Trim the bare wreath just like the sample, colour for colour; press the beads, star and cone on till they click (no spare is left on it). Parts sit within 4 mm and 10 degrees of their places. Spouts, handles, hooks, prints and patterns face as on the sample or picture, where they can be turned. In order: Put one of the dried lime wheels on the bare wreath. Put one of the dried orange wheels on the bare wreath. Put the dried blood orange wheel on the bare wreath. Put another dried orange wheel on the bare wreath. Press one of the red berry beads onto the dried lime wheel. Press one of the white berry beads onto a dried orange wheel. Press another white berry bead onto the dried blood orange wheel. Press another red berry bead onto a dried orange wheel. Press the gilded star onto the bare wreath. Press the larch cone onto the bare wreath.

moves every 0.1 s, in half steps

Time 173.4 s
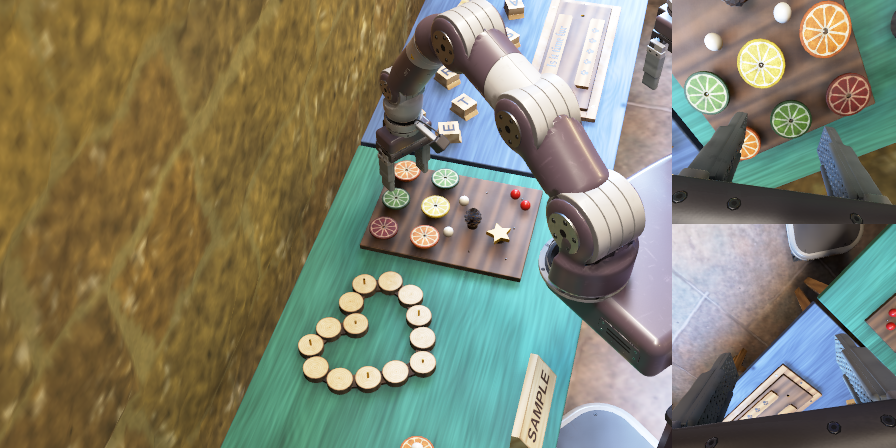C549 R628778575500600501417500444094e640665534 L506821560501600500417500444069e531709521

L470564511
L485544505
L494526501
L500512500
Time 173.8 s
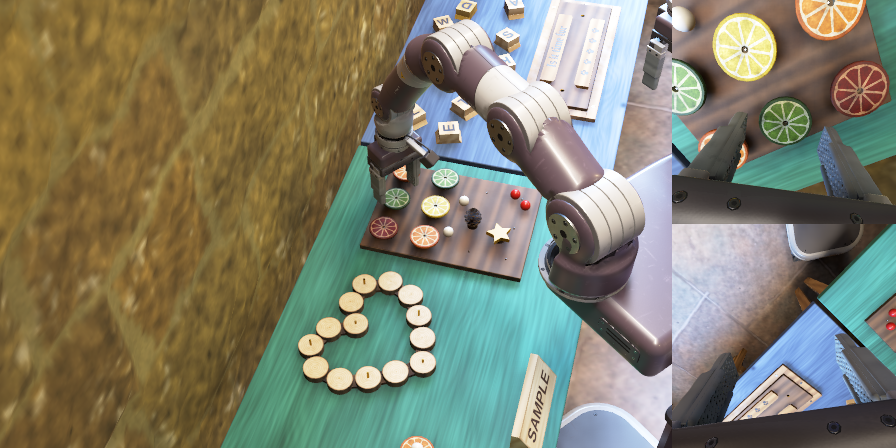C549 R628778575500600501417500444094e640665534 L503830561500600500417500444069e527720523

hold
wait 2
L499498498
hold
L500496496
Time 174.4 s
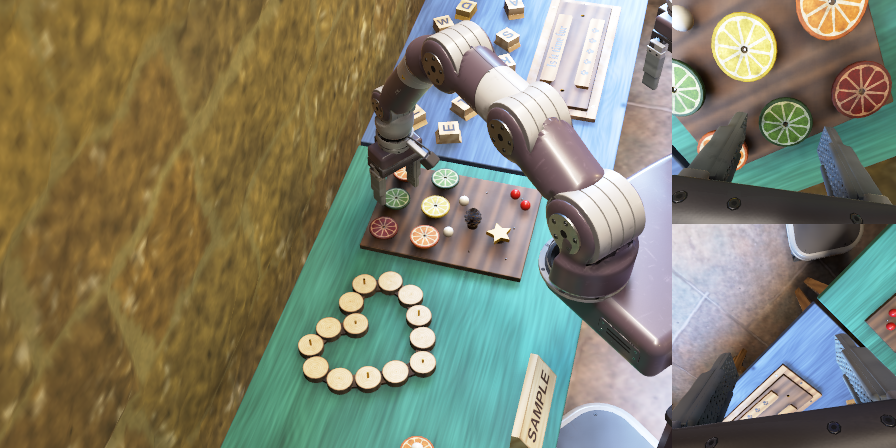C549 R628778575500600500417500444094e640665534 L503830561500600500417500444069e527720523

hold
hold
hold
L499508498
L497516499
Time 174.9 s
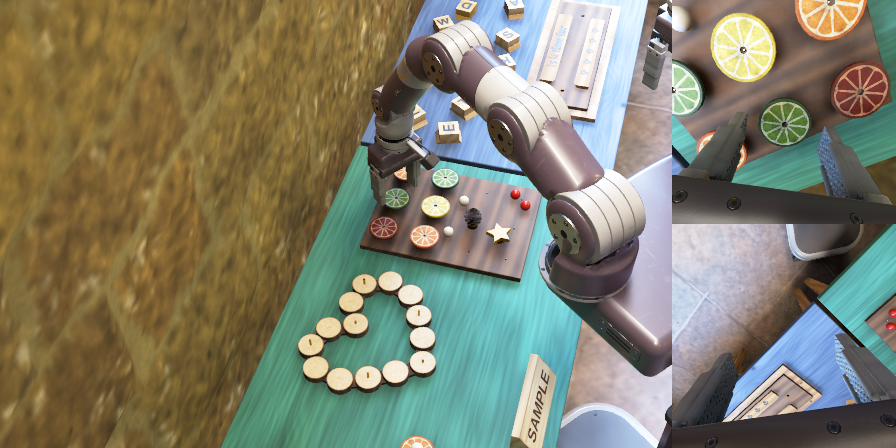C549 R628778575500600501417500444094e640665534 L503830561500600500417500444069e527721523

L499518498
L501516497
L501514497
L499508498
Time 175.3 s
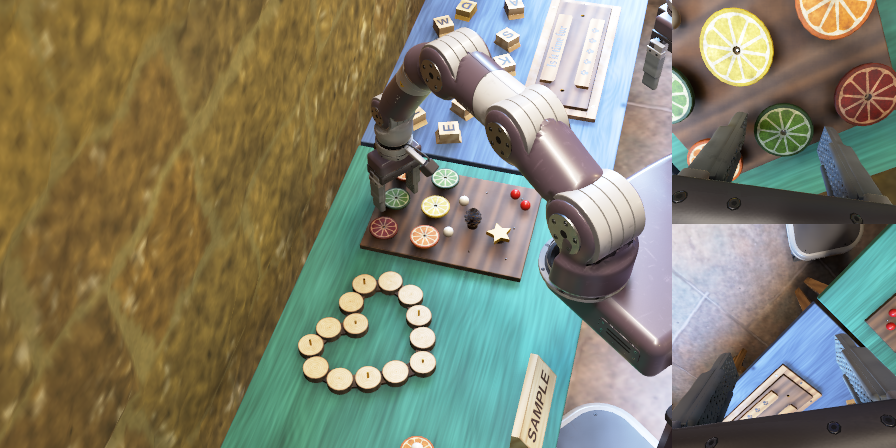C549 R628778575500600501417500444094e640665534 L502834561500600500417500444069e526724524

hold
L501500497
L502500499500500500483
hold
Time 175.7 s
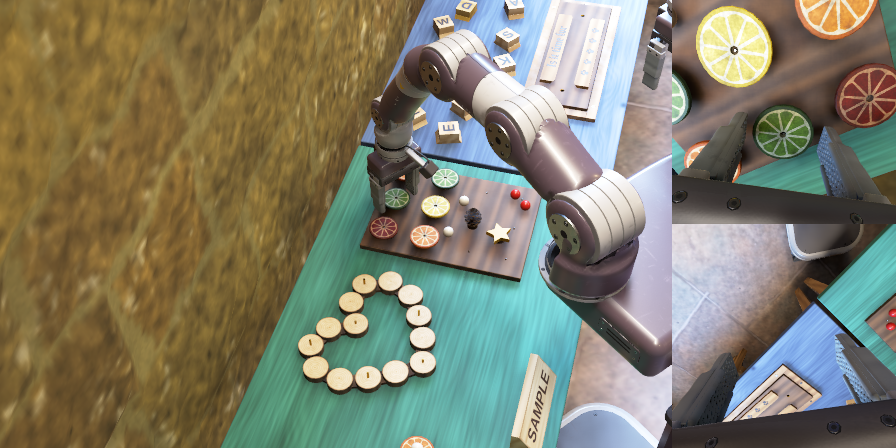C549 R628778575500600501417500444094e640665534 L502835561500600500417500444055e526725524

hold
L501498497
L501496497
L501486497
L502474495
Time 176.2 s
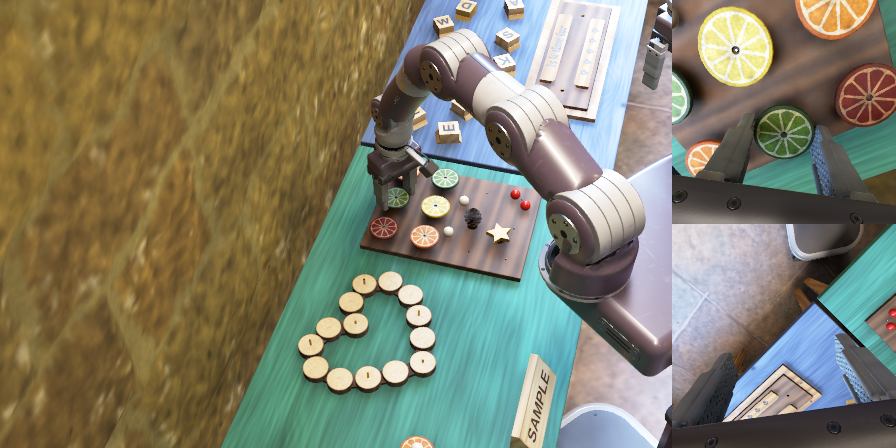C549 R628778575500600500417500444094e640665534 L502834561500600500417500444055e527724524

L504464480500502500500
L504460460500506500500
L506470432500510500500
L511482410499512498500
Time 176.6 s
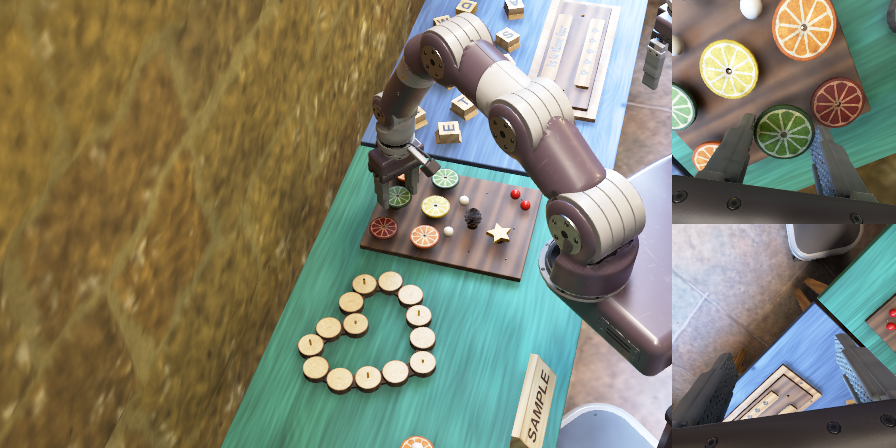C549 R628778575500600500417500444094e640665534 L503827552500600501415500448055e526713519

L513492402499514498500
L511496398500514500500
L511498398500514500500
L511498398497514499500
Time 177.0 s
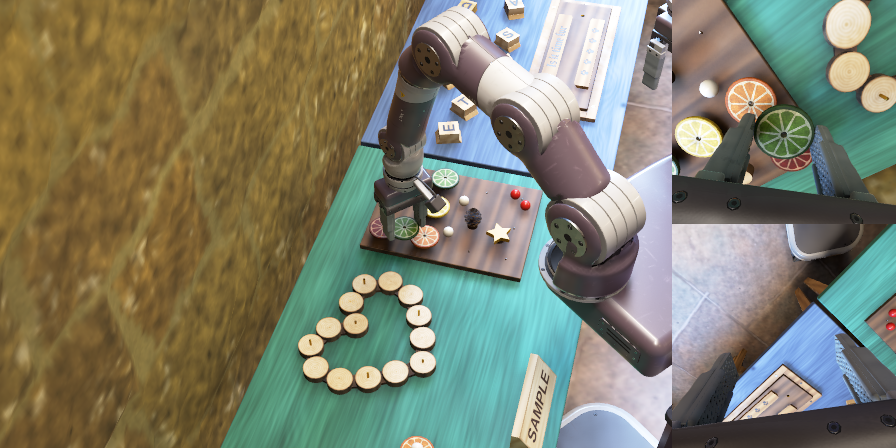C549 R628778575500600500417500444094e640665534 L506826530500600501410501457055e523705511

L511498398497514499500
L512500400500514500500
L514502399500514500500
L513504402497514499500
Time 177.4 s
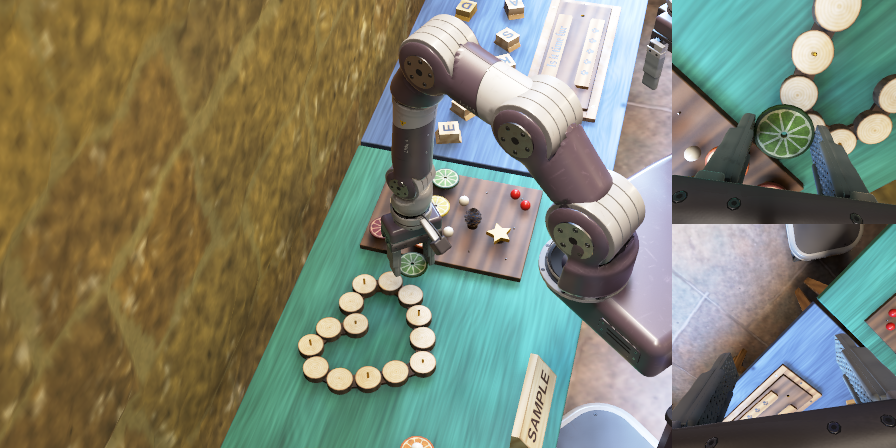C549 R628778575500600500417500444094e640665534 L508827508500600501405500467055e518701500

Re500498500 L511512414499512498500e493510441
Re500498500 L511522432500510500500e508522440
Re500498500 L508522458500506500500e510524462
Re498498501 L503518483e506520481
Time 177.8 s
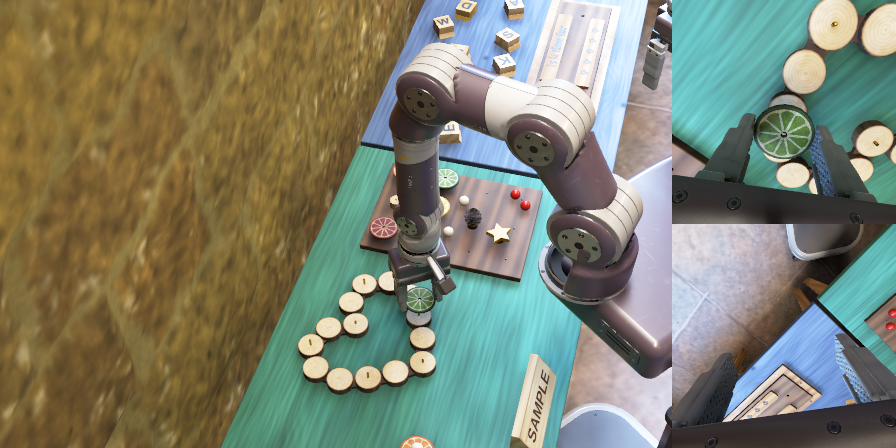C549 R628778575500600501417500444094e640665534 L510830494500600500403500474055e517705490

L502510495e504512494
Le503504496
hold
hold
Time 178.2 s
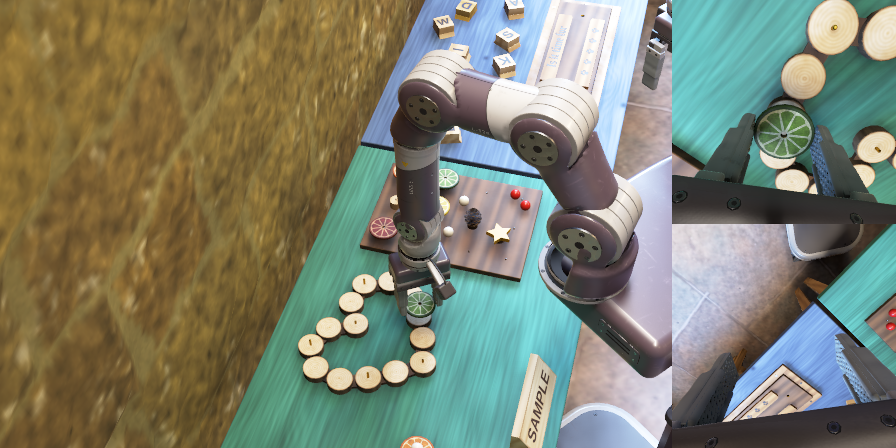C549 R628778575500600500417500444094e640665534 L510832493500600500403500474055e517706489

hold
hold
hold
L503500501
hold
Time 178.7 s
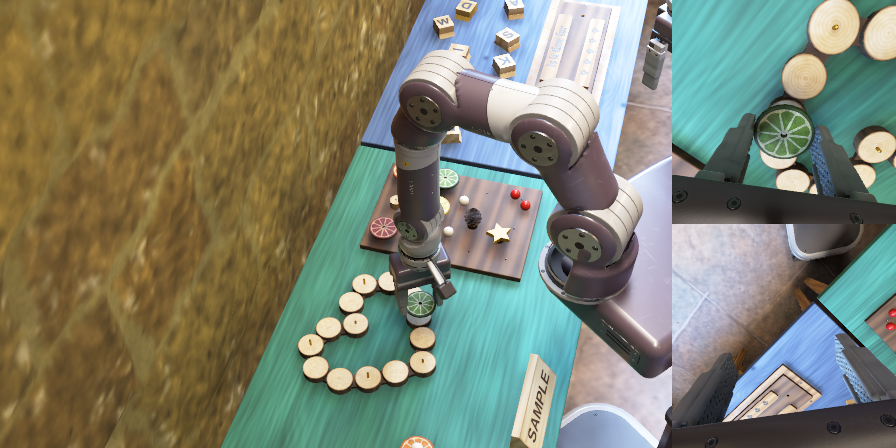C549 R628778575500600501417500444094e640665534 L510832493500600500403500474055e518707489

hold
hold
L498498496
L496500496
L496502497
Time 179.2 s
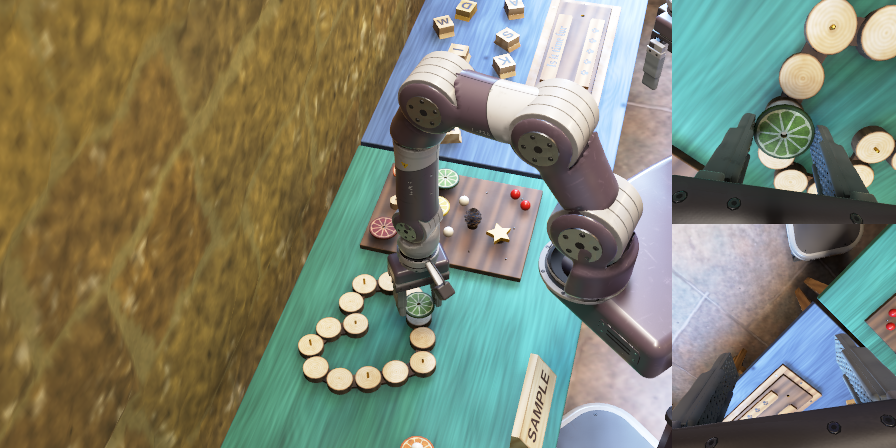C549 R628778575500600501417500444094e640665534 L509833493500600500403500474055e517707489

L501506497
L502514499
L502522499
L502522499
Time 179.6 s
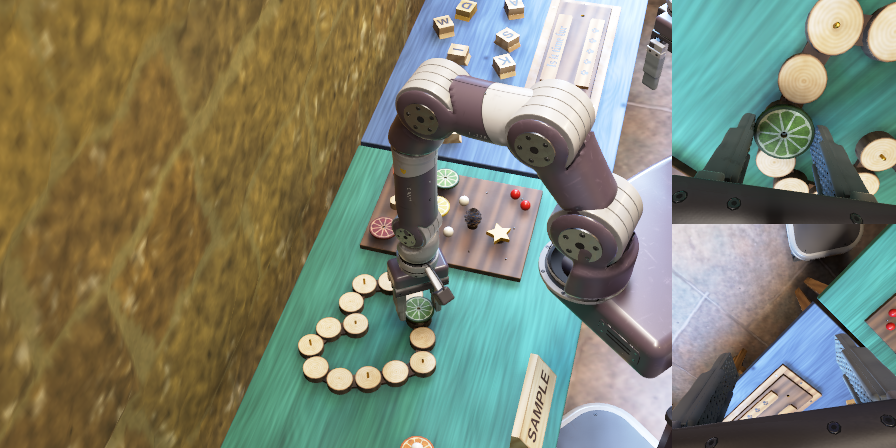C549 R628778575500600501417500444094e640665534 L509837493501600500403500474055e516710489

L502518499
L502512499
L502506499
hold
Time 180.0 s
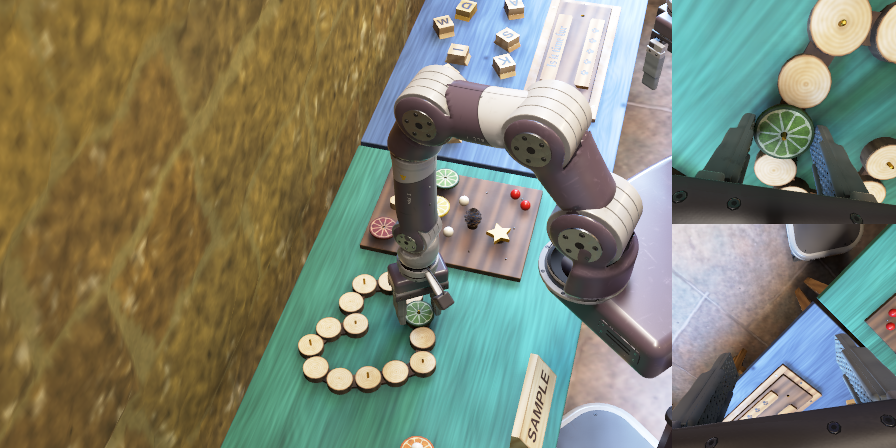C549 R628778575500600501417500444094e640665534 L509839493500600500403500474055e516713489

hold
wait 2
L501500497
hold
L503498496
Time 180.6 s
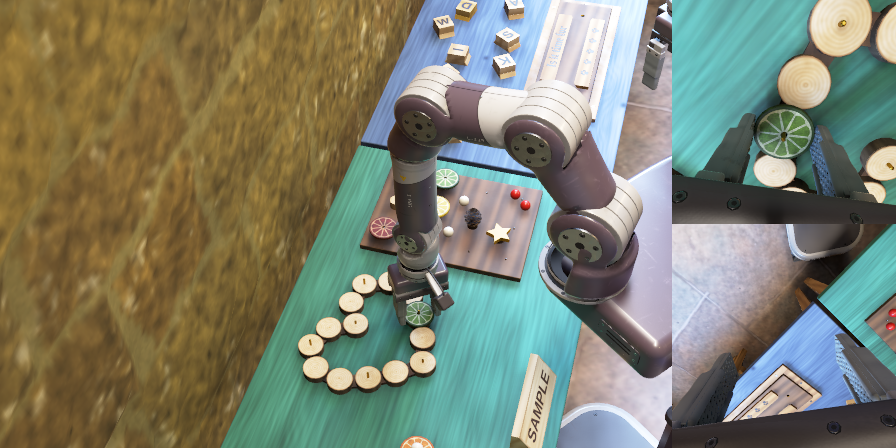C549 R628778575500600501417500444094e640665534 L509839493500600500403500474055e516713489

hold
hold
hold
L502498499500502500512
hold
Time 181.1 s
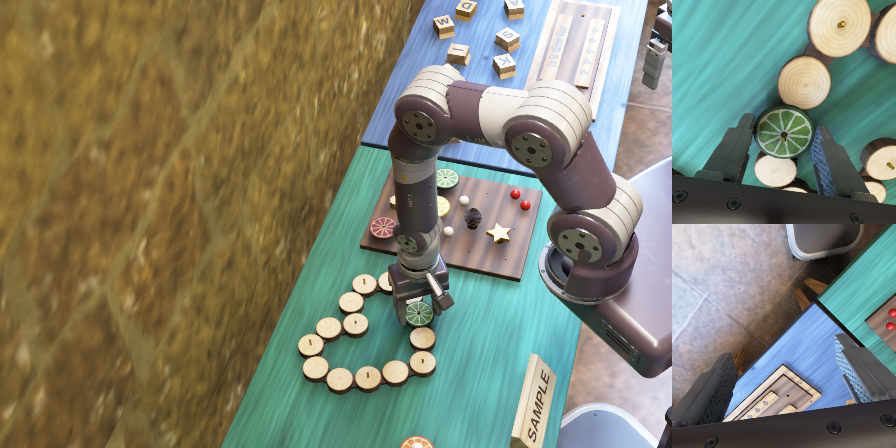C549 R628778575500600501417500444094e640665534 L509839493500600500403500475067e516713489

hold
hold
L501492497
L501480497
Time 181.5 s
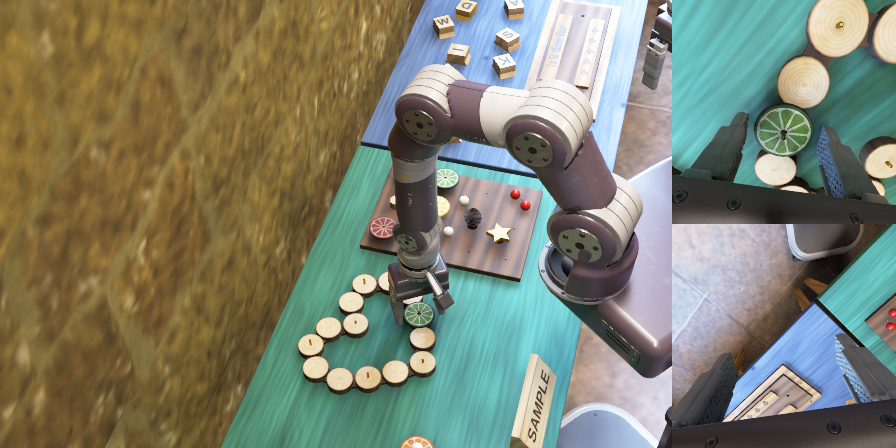C549 R628778575500600501417500444094e640665534 L509838493500600500403500475067e516713489

Re502500499 L501468511e505470506
L500460531
L500464558
L498474586
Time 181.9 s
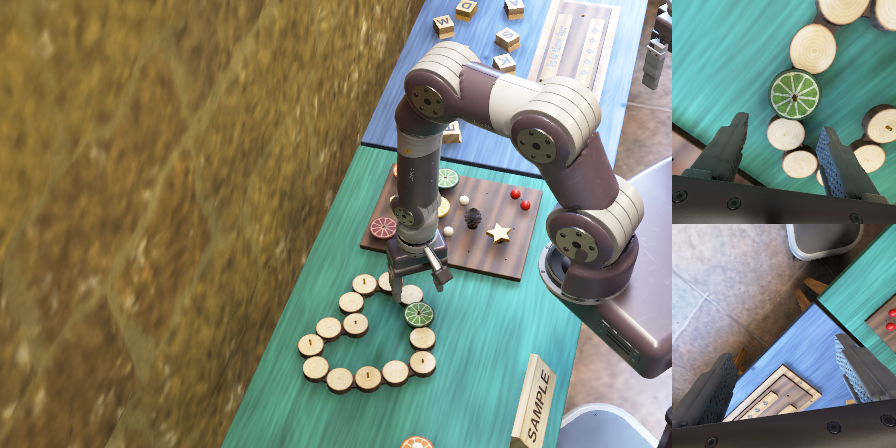C549 R628778575500600501417500444094e640665534 L509831502500600500403500475067e520706493

L499484601500500500503
L500490607
L500492607
L500494607
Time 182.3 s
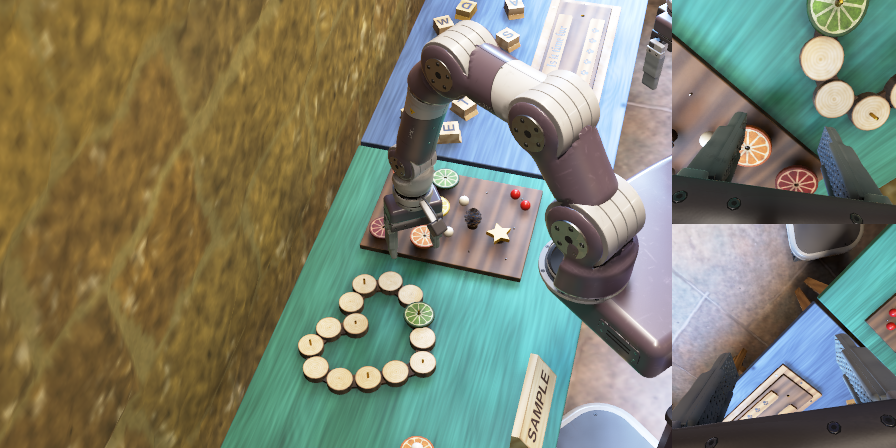C549 R628778575500600501417500444094e640665534 L509828526500600499403500475070e526707505

L500494607
L500494607
L498494608
L498494608
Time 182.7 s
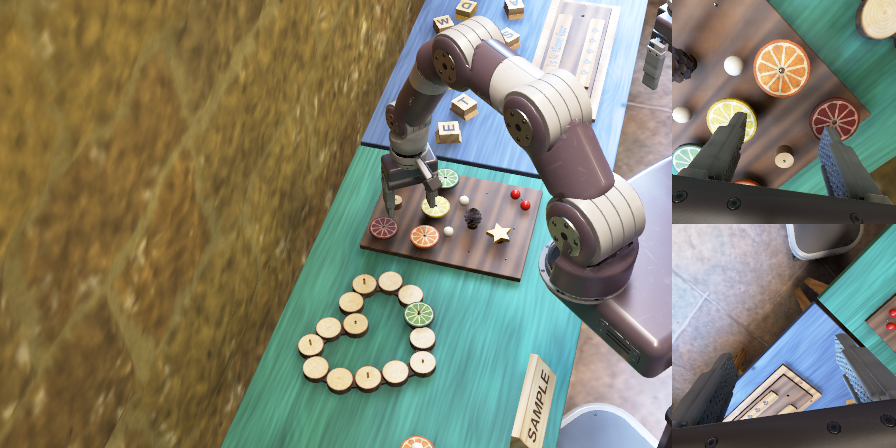C549 R628778575500600501417500444094e640665534 L509827550500600499403500475070e530713515

L499494610
L499496610
L499502601
L499512588
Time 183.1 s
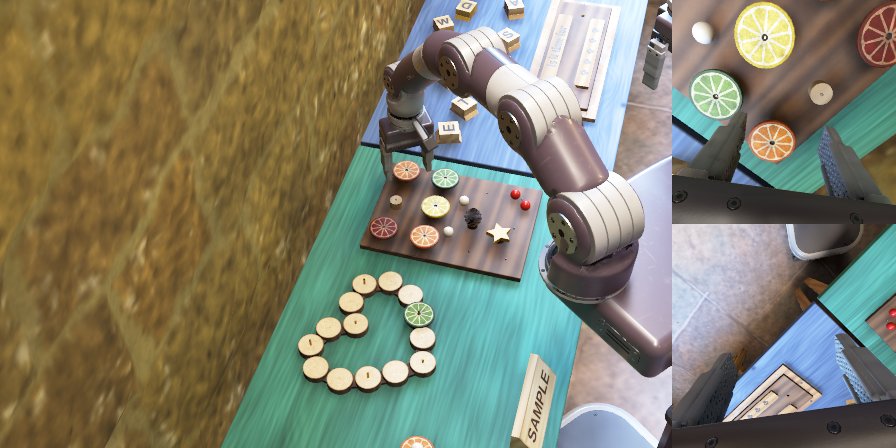C549 R628778575500600501417500444094e640665534 L509827573501600499403500475070e533724525

L500520563
L501524533
L499518512
hold
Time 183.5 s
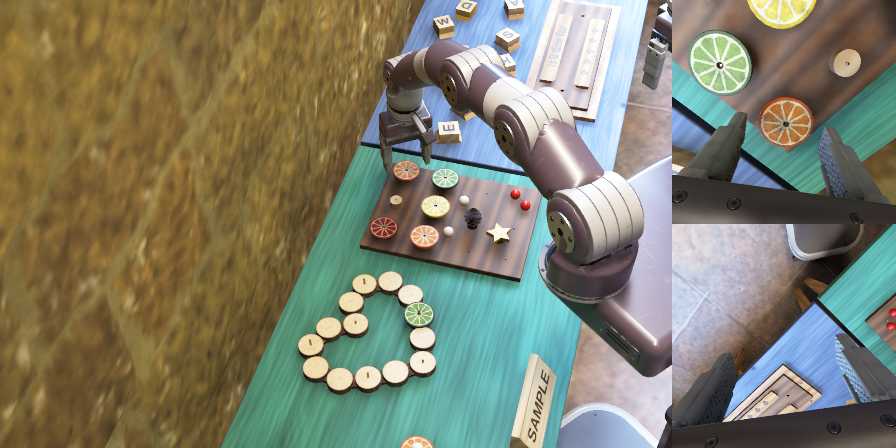C549 R628778575500600501417500444094e640665534 L509831580501600500403501475070e534736528

L499500498
hold
hold
L500506496
L499512494
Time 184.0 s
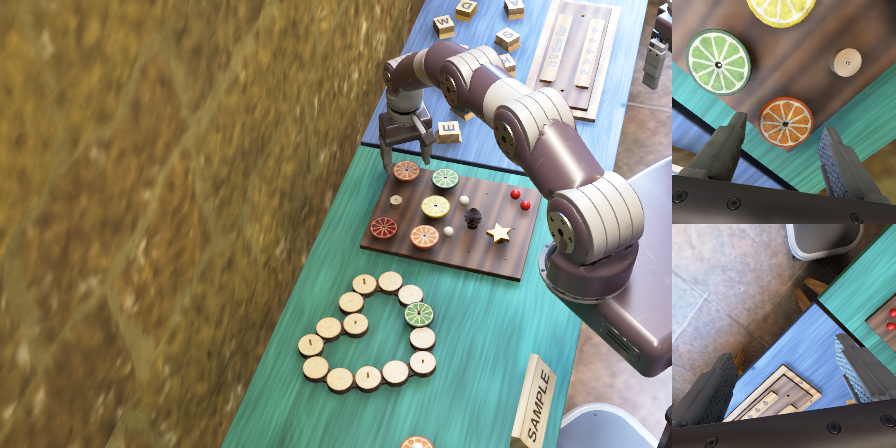C549 R628778575500600500417500444094e640665534 L509832580501600500403501475070e534736528

L499514494
L500512496
L501510497
L501506497
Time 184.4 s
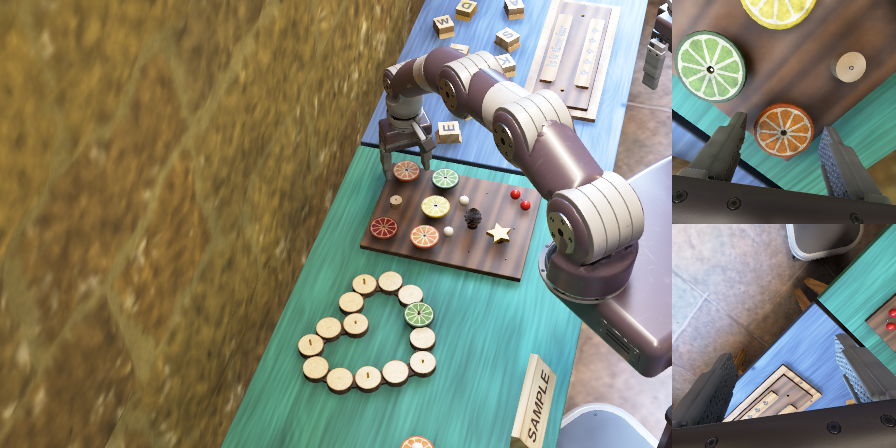C549 R628778575500600501417500444094e640665534 L509835580501600500403501475070e534739528

hold
L499500498
L499498498500502500483
L501498497
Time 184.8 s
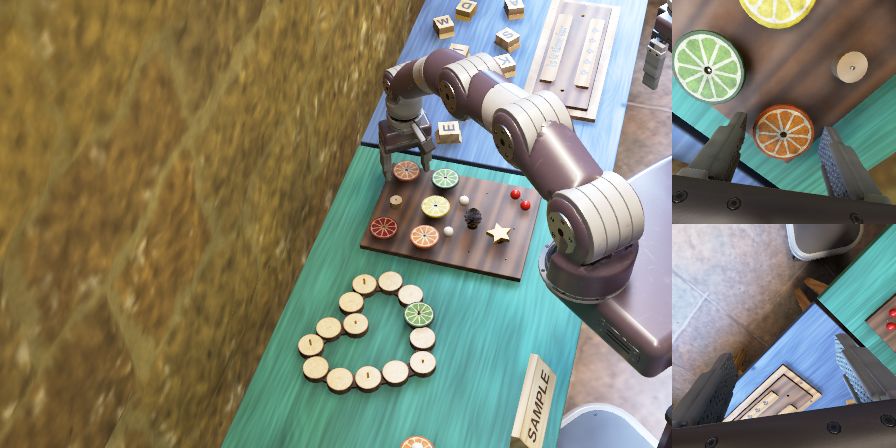C549 R628778575500600500417500444094e640665534 L508835580501600500403501476070e534739528

hold
hold
L501496497
L499486498
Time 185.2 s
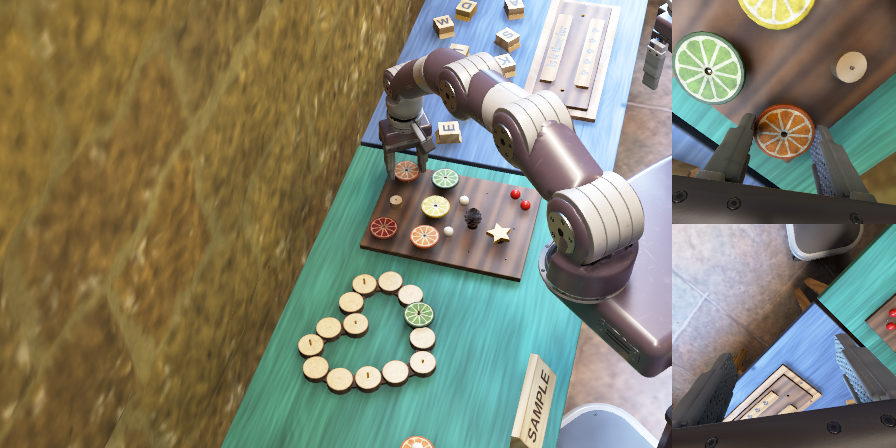C549 R628778575500600500417500444094e640665534 L509835580501600500403501476054e534739528

L498474496
L494464479
L487462457
L478470430
